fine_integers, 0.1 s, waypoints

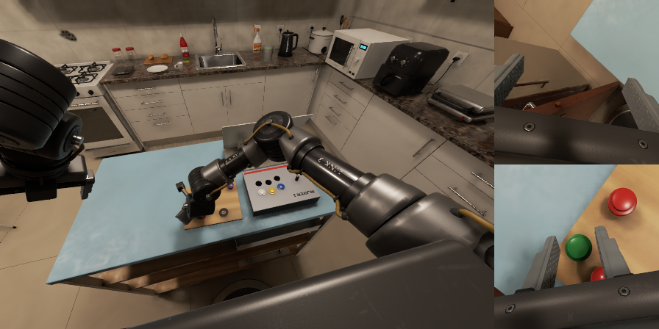R 471 152 60, 40 40 -82, 72 -70 1, 40. L 382 354 381, 5 62 -78, 41 -73 -55, 110. Base. Camera 127 -17 681, 64 -14 -75, -22 -98 0
47081,15230,6011,-25832,-10971,-8094,4029,38201,35399,38143,-24367,-4983,-2408,11000,0,0,0

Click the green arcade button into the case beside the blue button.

46965,15270,4856,-25819,-10966,-8091,4029,38205,35428,38047,-24433,-4981,-2337,11000,61,0,-1
